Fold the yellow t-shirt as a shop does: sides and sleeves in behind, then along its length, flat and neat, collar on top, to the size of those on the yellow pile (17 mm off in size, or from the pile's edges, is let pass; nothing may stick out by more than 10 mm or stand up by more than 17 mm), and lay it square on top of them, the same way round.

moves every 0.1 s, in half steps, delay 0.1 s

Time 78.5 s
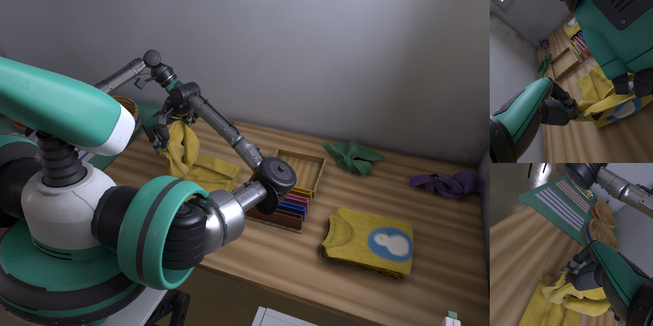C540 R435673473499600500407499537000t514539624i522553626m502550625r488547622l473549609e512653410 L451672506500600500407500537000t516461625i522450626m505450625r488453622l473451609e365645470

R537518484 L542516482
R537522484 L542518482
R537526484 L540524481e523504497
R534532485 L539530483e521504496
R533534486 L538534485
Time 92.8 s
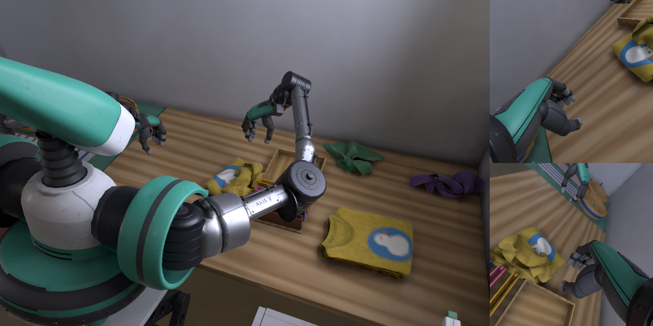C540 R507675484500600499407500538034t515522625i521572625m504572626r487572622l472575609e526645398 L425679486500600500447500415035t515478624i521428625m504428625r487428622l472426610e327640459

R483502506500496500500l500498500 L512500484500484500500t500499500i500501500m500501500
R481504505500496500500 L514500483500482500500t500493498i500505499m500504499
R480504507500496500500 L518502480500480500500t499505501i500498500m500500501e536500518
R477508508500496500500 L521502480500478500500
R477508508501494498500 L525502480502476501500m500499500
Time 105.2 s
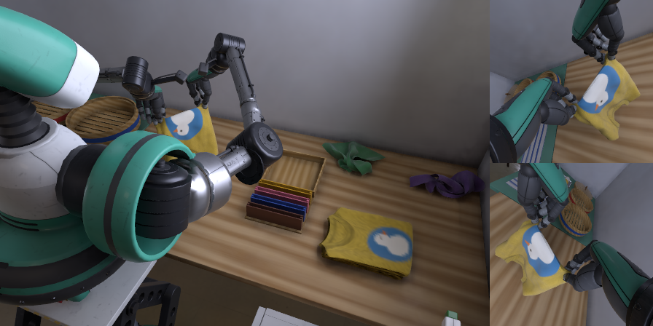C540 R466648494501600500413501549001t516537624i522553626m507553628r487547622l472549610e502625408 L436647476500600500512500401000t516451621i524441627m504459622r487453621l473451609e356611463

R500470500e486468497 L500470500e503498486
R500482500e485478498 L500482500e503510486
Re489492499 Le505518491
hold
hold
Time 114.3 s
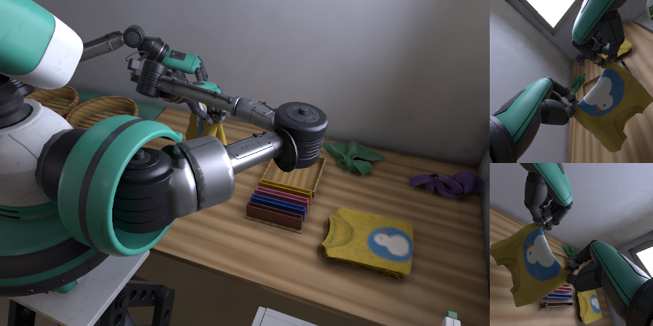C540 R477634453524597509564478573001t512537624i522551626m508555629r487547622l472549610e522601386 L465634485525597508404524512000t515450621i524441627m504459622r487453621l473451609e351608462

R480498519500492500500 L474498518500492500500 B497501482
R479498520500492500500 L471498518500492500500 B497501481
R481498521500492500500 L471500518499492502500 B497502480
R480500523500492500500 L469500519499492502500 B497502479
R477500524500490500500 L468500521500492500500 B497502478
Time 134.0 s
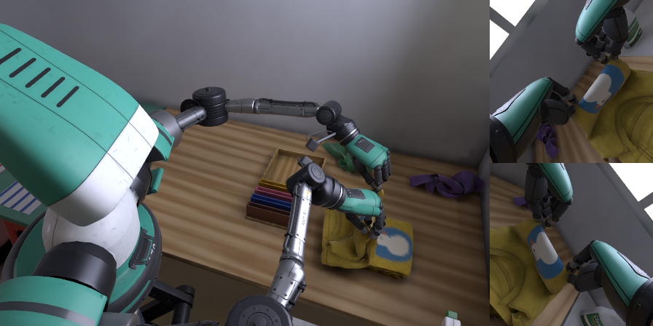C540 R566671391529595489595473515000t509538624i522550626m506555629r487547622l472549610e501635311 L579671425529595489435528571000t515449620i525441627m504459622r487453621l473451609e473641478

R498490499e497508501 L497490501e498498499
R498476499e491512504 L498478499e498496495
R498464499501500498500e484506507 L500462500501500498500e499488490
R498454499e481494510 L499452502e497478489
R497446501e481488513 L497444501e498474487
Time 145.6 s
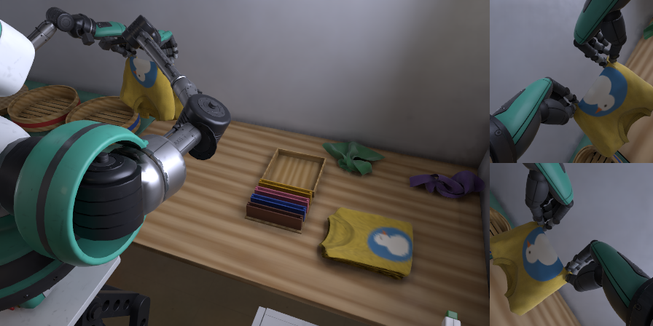C540 R439624515515594531493470595000t512537624i522551626m505555629r487547622l472549610e476608407 L408624531515594531424531443000t516449620i525441627m505460620r487453621l473451609e326616445

R564512517505498498500 L563510515504496497500
R564512517504496500500 L562510512504496497500
R565514516504496497500 L562512512505498498500
R563516515504498497500 L560516511505498498500
R560522511505498498500 L560522508506496497500
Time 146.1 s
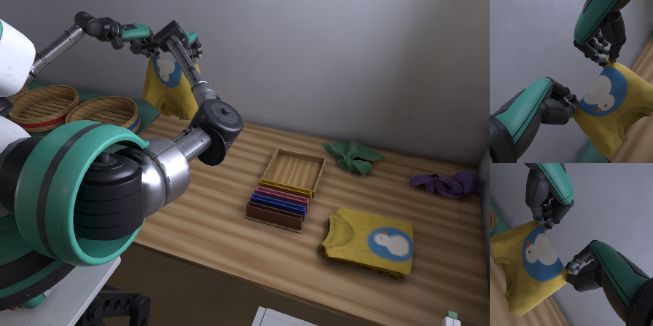C540 R457628520516592534490467594000t512537624i522551626m505555629r487547622l472549610e482609404 L425628535516593534426534442000t516449620i525441627m505460620r487453621l473451609e340616448

R559526510505498498500 L558524507
R559530510505498498500 L555526508504498497500
R554530510 L553528507505498498500
R553530507504498497500 L550532505505498498500
R547530506504498497500 L546532503505498498500
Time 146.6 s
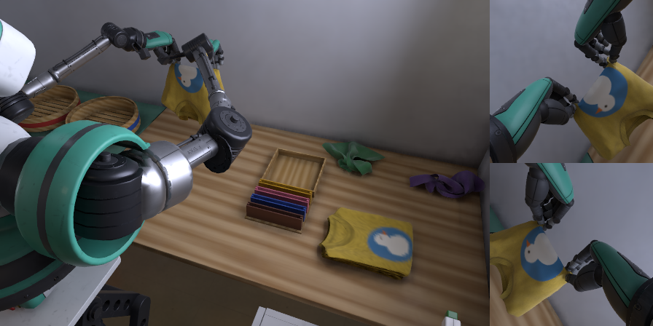C540 R472635523517591538488463592000t512537624i522551626m505555629r487547622l472549610e486612401 L440635537516591538427537442000t516449620i525441627m505460620r487453621l473451609e353616448

R544530504505498498500 L543530501504498497500
R539528504 L540528502504498497500
R535526503503498499500 L534524501504498497500
R527522501503498499500 L527520501504498497500
R516514500 L515514502
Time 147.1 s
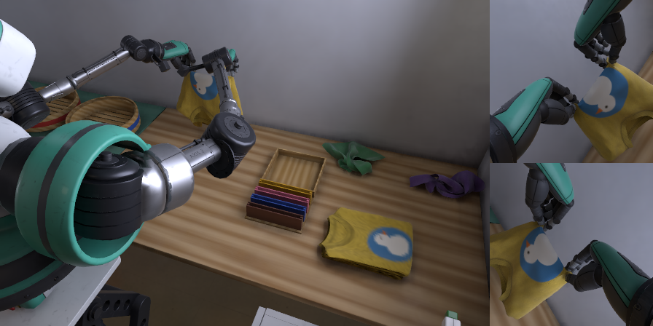C540 R484644525517589542486460591000t512537624i522551626m505555629r487547622l472549610e488614399 L451644538517589542429540442000t516449620i525441627m505460620r487453621l473451609e365617446

L504504500
hold
hold
hold
hold
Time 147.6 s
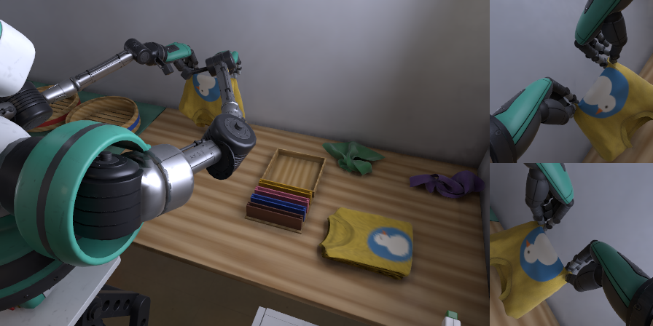C540 R484644525517589542486460591000t512537624i522551626m505555629r487547622l472549610e488615399 L452644538517589542429541442000t516449620i525441627m505460620r487453621l473451609e366617446

hold
R498498499 L498498499
hold
hold
L500498500
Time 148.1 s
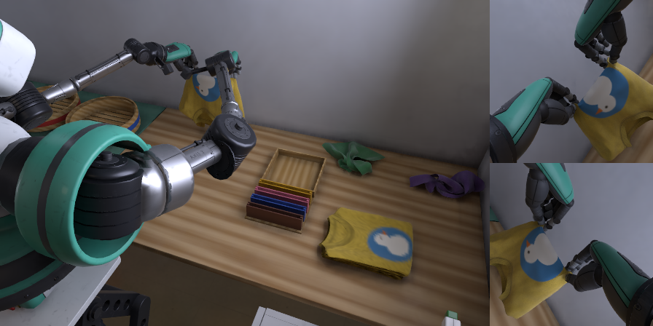C540 R484644525517589542486460591000t512537624i522551626m505555629r487547622l472549610e488615399 L452644538517589542429541442000t516449620i525441627m505460620r487453621l473451609e366617446

hold
hold
hold
hold
hold
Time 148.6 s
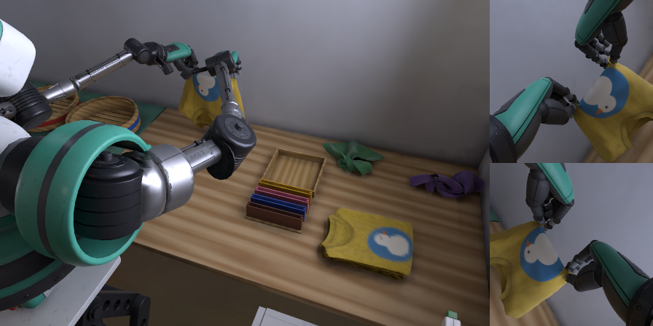C540 R484644525517589542486460591000t512537624i522551626m505555629r487547622l472549610e488615399 L452644538517589542429541442000t516449620i525441627m505460620r487453621l473451609e366617446

hold
hold
hold
hold
hold
hold
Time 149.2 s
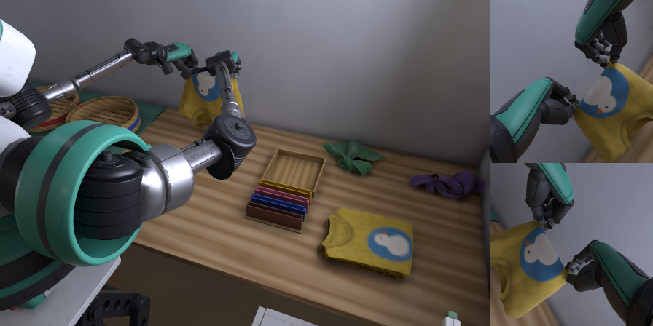C540 R484644525517589542486460591000t512537624i522551626m505555629r487547622l472549610e488615399 L452644538517589542429541442000t516449620i525441627m505460620r487453621l473451609e366617446

hold
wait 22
R502512508503500499500 L502510508503500499500
R507524516506500497500 L507524516505500498500
R506530515 L506532515505500498500
R502530505 L502530505
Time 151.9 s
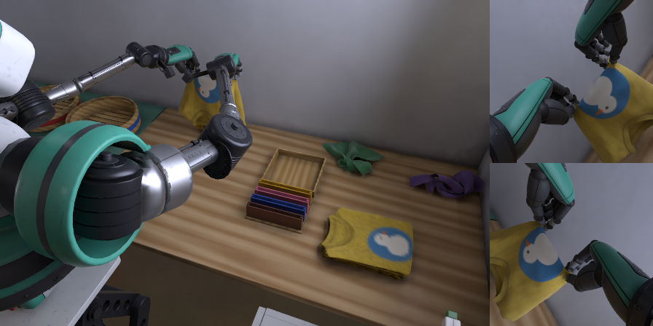C540 R485648527518588544486458590000t512538624i522551626m505555629r487547622l472549610e486615400 L453648540518588544429543443000t516449620i525441627m505460620r487453621l473451609e368617445

R494532490503500499500 L495532488
R491532475 L489532475
R487532465 L486532467
R485530462 L487530463
R485530462 L483530461e456538489
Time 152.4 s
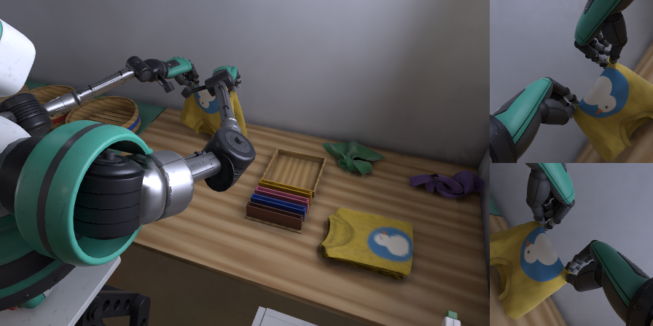C540 R482657521519587545486457589000t512538624i522551626m505555629r487547622l472549610e489623394 L451657534518587545430543444000t516449620i525441627m505460620r487453621l473451609e362626442

R486530460 L481530460
R484530459 L482532458
R482532458 L482532458
R482534458 L482534458
R482536458 L484534459501500498500
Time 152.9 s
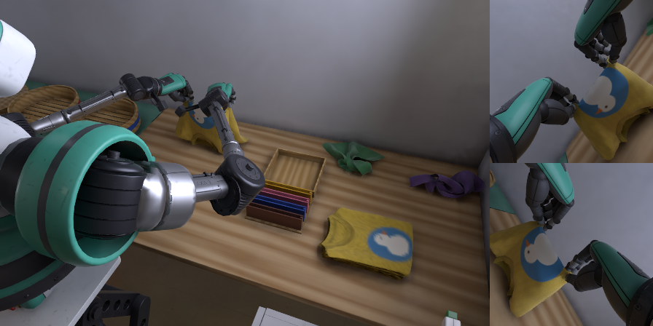C540 R478666510519587545485457589000t512538624i522551626m505555629r487547622l472549610e492632385 L446666524518587545430543444000t516449620i525441627m505460620r487453621l473451609e352636438

R484536459 L484536459
R484538459502500501500e506524464 L483538461
R483538461503500499500e504524463 L483540461
R483540461 L483540461501500498500
R483540461 L483540461
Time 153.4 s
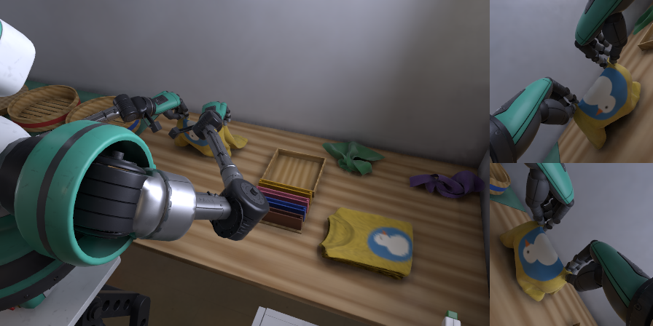C540 R474675501519587546485456589000t512538624i522551626m505555629r487547622l472549610e493638377 L442675514519587546430545444000t516449620i525441627m505460620r487453621l473451609e346642431

R485538462 L485538462
R485540462 L485538462
R485540462 L486538464
R486538464 L485538466
R487536465 L485538466
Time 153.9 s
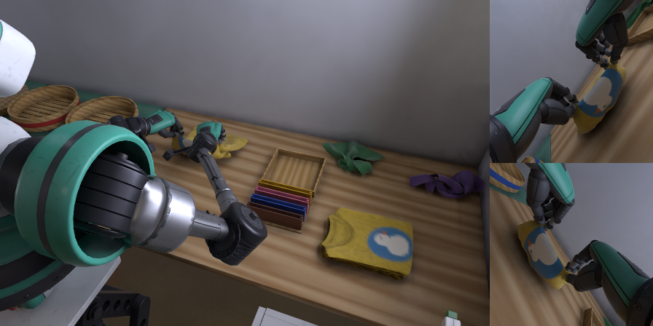C540 R470687489519587546485456589000t512538624i522551626m505555629r487547622l472549610e492646366 L437686503519587546430545445000t516449620i525441627m505460620r487453621l473451609e340651421

R486536467 L487536465
R486536467 L488534468e487516474
R487532470 L487534470e487514474
R489530471 L486532472e490514474
R490530474 L490528474e492512473
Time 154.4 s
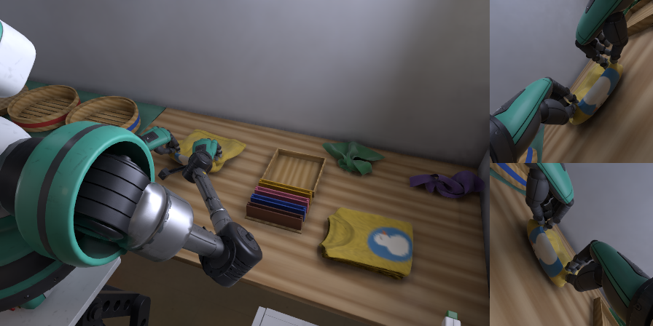C540 R467695482519587546485456589000t512538624i522551626m505555629r487547622l472549610e489650359 L434695495519587546430545445000t516449620i525441627m505460620r487453621l473451609e337654415

R489530475 L491528475e494512474
R490526476 L490526476e496510475
R491522479 L491522479e497508477
R495512488 L495512488e498504487
L497506496500498500500e500502496
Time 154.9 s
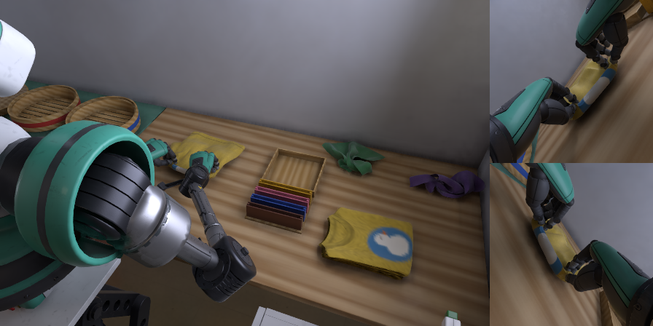C540 R464702475519587546485456589000t512538624i522551626m505555629r487547622l472549610e486654353 L432702489519587546430545445000t516449620i525441627m505460620r487453621l473451609e335657407

R500500500
hold
Rt507534483i497479490m500482490 Lt503479488i494524490l499500500
Rt506522490i498489495m499491494r499507501l499506501 Lt502491495i495515494m499492503r499492502l498493501
R500498500t504498499i499509500m499509497r499521502l498518501 L500496500t500515502i496497498m500476506r499482502l497482502
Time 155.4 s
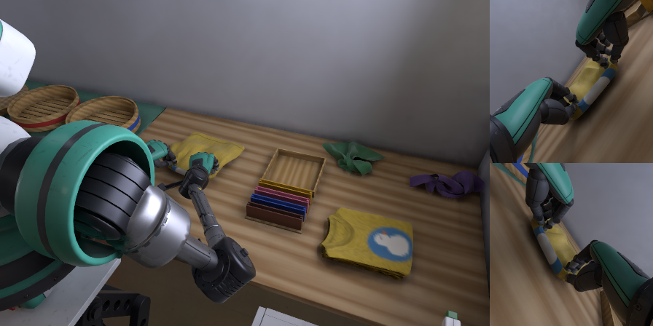C540 R464702475519587546485456589000t511538624i522551626m504555629r487547622l472549610e486654353 L432702489519587546430545444000t516449620i526441627m505460620r487453621l472451609e335657407

R500496500t503480501i500520500m501519497r499530501l499525500 Lt500528505i497485499m500467507r500474501l500475500
R500494500t503476501i500523498r500519499l501522499 L500496500t499536505i498484499m499464507r500482500
Ri500518499m501514499r502507498l502512499 L500494500t499527502i498485499m499481501r502492498
R500496500t501493500i500508500r501503498l502506499 L500494500t499511500i499494499r501494499l501493499
R500496500t500499500i500502500m500503500 L500496500i500499500
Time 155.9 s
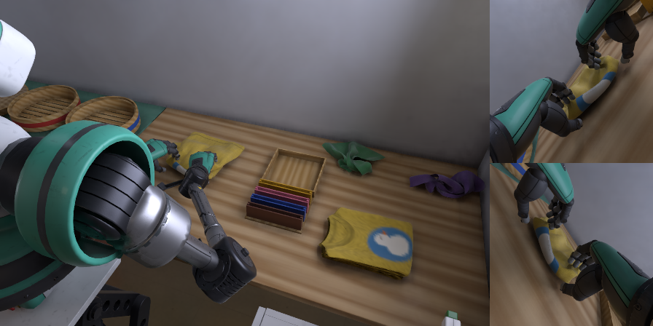C540 R464702475519587546485456589045t515516624i521577625m504575625r487574622l472577610e486653353 L432701489519587546430545444045t515483624i521423625m504424626r487428622l472425610e335657408

R500496500t500501500r500503500 L501496498t500499500
R500496500i500499500l500501500
R500496500 L500498500
L498498499
R500498500 L498496499
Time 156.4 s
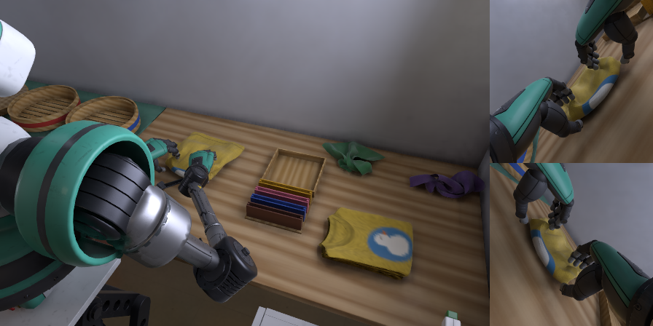C540 R464701476519587546485456589045t515517624i521577625m504577625r488577622l473579609e487653353 L432700489519587546430545444045t515483624i521423626m504423625r488423622l472421609e335657408

L500498500
hold
hold
hold
R500484500499502502500t500505500i500495500m500495500r500495500l500496500 L499484502497500501500t500494500i500506500m500505500r500505500l500506500
R502468501498502503500 L497468501t500491499i500505499m500503499
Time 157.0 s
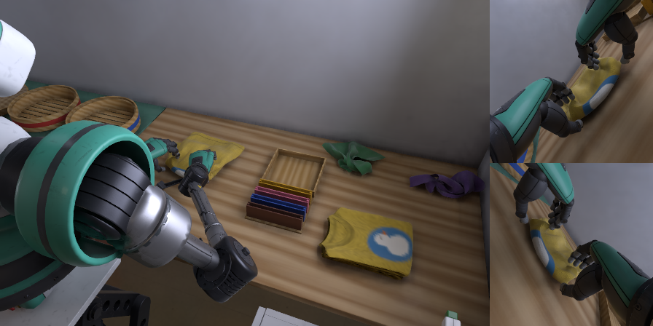C540 R464699476519587546486456589043t515518624i521575626m504576625r488576622l472579609e487653353 L432699489519587546430545444043t515482624i521425626m504424625r488424622l472422609e334657409

R503458502495502504500t500505500i500496500m500496500r500496500l500496500 L498456503495500502500t500498500i500502500m500502500r500502500l500502500
R503456502494504503500t500507499i500496499m500498499r500498500l500497500 L500454504494498503500t500497500i500503500m500501500r500501500l500501500
R507450508494506503500t500501500i500499500m500499500l500499500 L504450509492498502500t501487497i499508498m500504499
R508450511494506506500t500504500i500497500m500498500l500499500 L504452514492500502500t500498500i500502500m500501500
R513448519493506508500t500498500i500501500m500500501 L507450525492500502500t500504500i500498500m500501500
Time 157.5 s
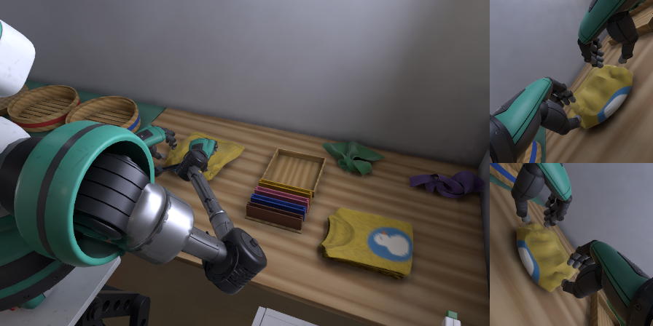C540 R465688477518589541490460591032t515524624i521570625m504571625r488572622l472574609e491650355 L432688490517589542431541441025t516471623i521433624m504429625r488428622l472426609e332654414

R519450527492508507500t500498500i500501500e518476538 L513450535489498503500t499508502i500496501
R525450537490508506500m500501500 L517450547489498503500
R530450544490508506500 L521452553489500503500
R530452549490508506500 L522452558489500503500
R530454549492508507500 L521454560489498503500
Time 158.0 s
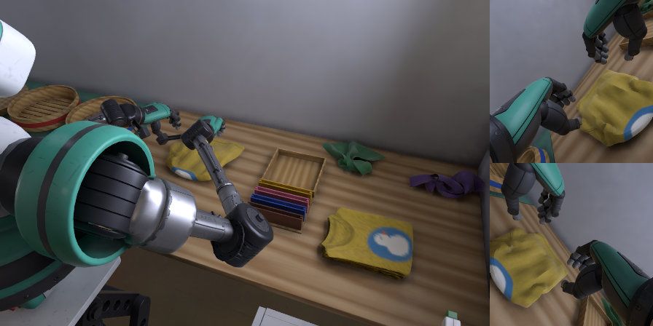C540 R472674487514594532500468595034t515522624i521571625m504571625r488572622l472574609e495642369 L436674503514594532430532436034t515478625i521429625m504429625r488428622l472426609e340645429

R530456549492508507500 L522456558490498501500
R531458547493508505500 L522460556492498502500
R530462544491508504500 L520462555491500504500
R530464544491508504500 L521464553491500504500
R527468545493506505500 L519468552494500503500
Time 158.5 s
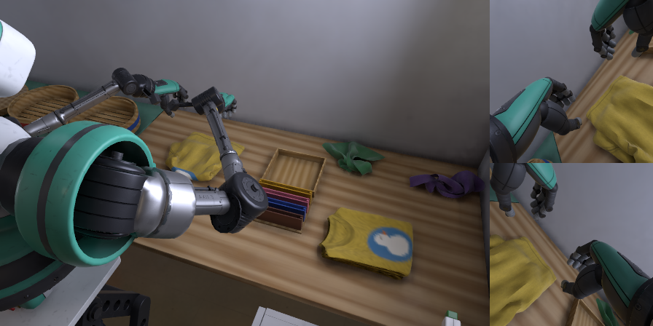C540 R480664499511597523509476597034t515522624i521571625m504572625r488572622l472574609e492634383 L442664518511597523430524433034t515478625i521429625m504429625r488428622l472426609e353633439

R527472542494506503500 L518470549494498503500
R526474540494506503500 L516472548494498503500
R525476537495506504500 L517476544495500502500
R521482532496504503500 L515482538496500500500
R517486528496502503500 L512484532497498501500
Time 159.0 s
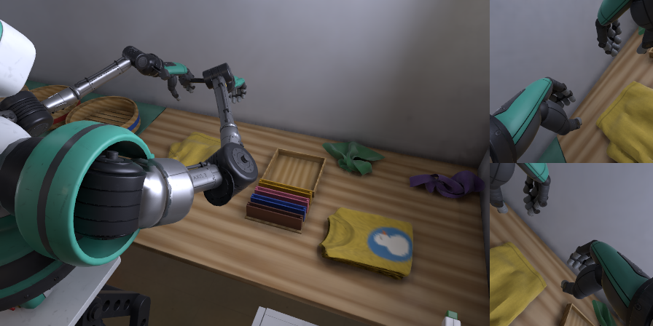C540 R486658509508598517514482597034t515522624i521571625m504572625r488572622l472574609e489627392 L446658529509598517429518431034t515478625i521429625m504429625r488428622l472426609e365622443

R510490515 L507490520499498502500
R504494505500502500500
hold
hold
R498500499
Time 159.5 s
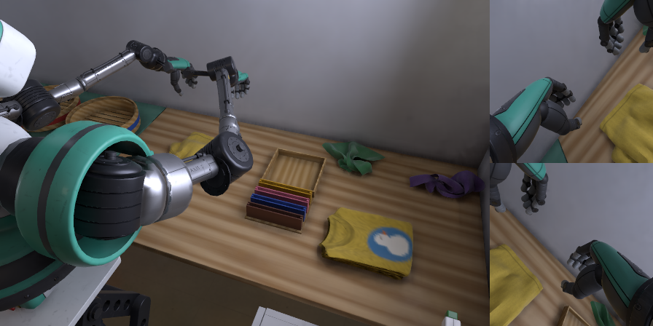C540 R488657511508599515515484597034t515522624i521571625m504572625r488572622l472574609e486623396 L447657532508598516430517431034t515478625i521429625m504429625r488428622l472426609e371615444

hold
R500502500
hold
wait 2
R500502500 L500502500
R500512500e497516501 L500512500e502514501
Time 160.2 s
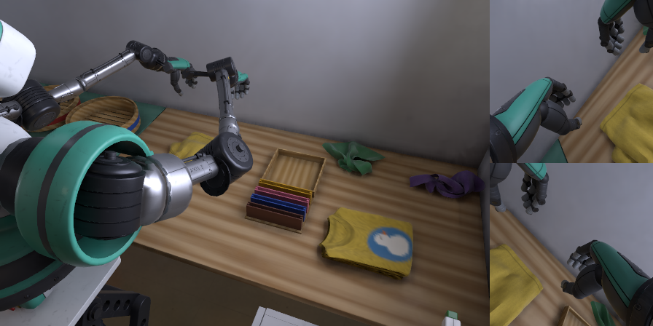C540 R488657511508598515515484597034t515522624i521571625m504572625r488572622l472574609e486623396 L447657532508598516430517431034t515478625i521429625m504429625r488428622l472426609e371616444

R500526500e495536502 L500524500e503534499
R500542500e494552503 L500540500e502552501
R501546503e494558503 L500548500e502556501
R500550500e495558502 L500552500e502558501
R500544500e499554502 L500544500e502554501
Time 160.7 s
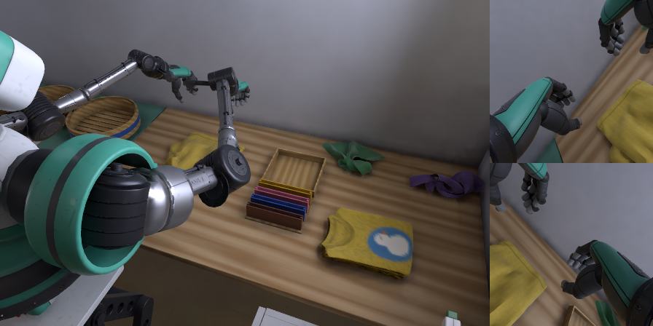C540 R488666512508599515515484597034t515522624i521571625m504572625r488572622l472574609e485633396 L447665532508598515430516431034t515478625i521429625m504429625r488428622l472426609e372625444

R500540500e501550503 L501538498500500500500e501552503
R500538500500500500500e500550504 L500538500e498552503
R500542500e501552503 L500542500e497554505
R498542499e501554503 L498544499e497556505
R500538500e501552503 L500538500e498554503
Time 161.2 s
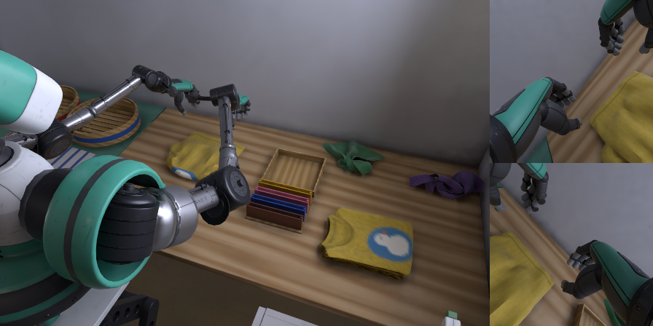C540 R488678512508599515515484597034t515522624i521571625m504572625r488572622l472574609e484647397 L447677532508599515430516431034t515478625i521429625m504429625r488428622l472426609e372640445

R500538500e501550503 L500536500e500552504
R500538500e501550503 L500538500e499552506
R499538497e501552503 L498538499e497554505
R500534500e503550504 L498534499e497554505
R500534500e502552505 L500534500e499554506
